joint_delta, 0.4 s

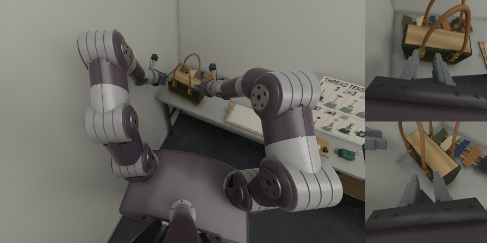R joints -19 4 50 90 125 21 38, 521 39 255, 58 51 -63, 66 -75 0, 30. L joints 18 19 28 104 113 35 34, 557 228 243, 72 -32 -62, -40 -92 1, 30. Torso joints 749. Base. Camera 6 16 805, 45 10 -89, 22 -98 0

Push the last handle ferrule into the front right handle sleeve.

R501498501502499501500500 L501499498501496500503500 B500500500
